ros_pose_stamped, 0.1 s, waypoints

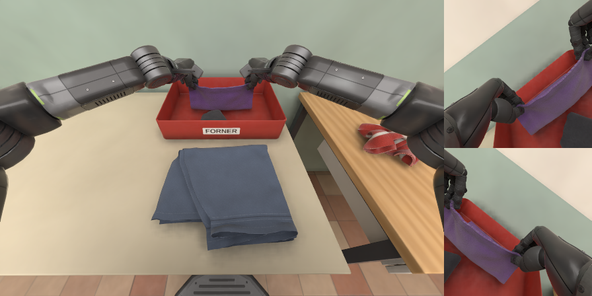R 751 -100 137, 44 15 -89, 87 18 46, 0, tips 16 37 125, 21 52 126, 2 47 125, -13 47 122, -27 49 109. L 751 103 135, 44 -15 -89, -87 18 -46, 0, tips 15 -41 124, 21 -52 126, 4 -49 125, -13 -47 121, -28 -49 109. Base. Head 0 34. Camera 207 0 399, 66 0 -75, 0 -100 0
right_pose: {position: {x: 0.7513, y: -0.1001, z: 0.1367}, orientation: {x: 0.607, y: 0.758, z: 0.202, w: 0.128}}
right_gripper: {position: 0.0000}
right_thumb: {thumb_x: 0.0157, thumb_y: 0.0373, thumb_z: 0.1252}
right_index: {index_x: 0.0208, index_y: 0.0516, index_z: 0.1260}
right_middle: {middle_x: 0.0023, middle_y: 0.0469, middle_z: 0.1253}
right_ring: {ring_x: -0.0126, ring_y: 0.0469, ring_z: 0.1217}
right_little: {little_x: -0.0272, little_y: 0.0485, little_z: 0.1092}
left_pose: {position: {x: 0.7507, y: 0.1034, z: 0.1352}, orientation: {x: -0.609, y: 0.757, z: -0.200, w: 0.128}}
left_gripper: {position: 0.0000}
left_thumb: {thumb_x: 0.0149, thumb_y: -0.0409, thumb_z: 0.1241}
left_index: {index_x: 0.0211, index_y: -0.0515, index_z: 0.1260}
left_middle: {middle_x: 0.0036, middle_y: -0.0491, middle_z: 0.1247}
left_ring: {ring_x: -0.0125, ring_y: -0.0468, ring_z: 0.1212}
left_little: {little_x: -0.0280, little_y: -0.0487, little_z: 0.1093}
base: {forward: 0.0000, left: 0.0000, turn_left: 0.000}
head: {pan: -0.001, tilt: 0.601}

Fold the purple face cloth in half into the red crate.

right_pose: {position: {x: 0.7853, y: -0.1003, z: 0.1193}, orientation: {x: 0.604, y: 0.757, z: 0.210, w: 0.136}}
right_thumb: {thumb_x: 0.0194, thumb_y: 0.0734, thumb_z: 0.1072}
right_index: {index_x: 0.0188, index_y: 0.0294, index_z: 0.1158}
right_middle: {middle_x: 0.0050, middle_y: 0.0379, middle_z: 0.1199}
right_ring: {ring_x: -0.0126, ring_y: 0.0477, ring_z: 0.1217}
right_little: {little_x: -0.0271, little_y: 0.0492, little_z: 0.1092}
left_pose: {position: {x: 0.7843, y: 0.1027, z: 0.1187}, orientation: {x: -0.607, y: 0.755, z: -0.206, w: 0.138}}
left_gripper: {position: 0.0003}
left_thumb: {thumb_x: 0.0199, thumb_y: -0.0742, thumb_z: 0.1064}
left_index: {index_x: 0.0190, index_y: -0.0299, index_z: 0.1157}
left_middle: {middle_x: 0.0048, middle_y: -0.0402, middle_z: 0.1198}
left_ring: {ring_x: -0.0125, ring_y: -0.0476, ring_z: 0.1211}
left_little: {little_x: -0.0280, little_y: -0.0486, little_z: 0.1093}
base: {forward: 0.0000, left: -0.0002, turn_left: 0.000}
head: {pan: -0.002, tilt: 0.601}
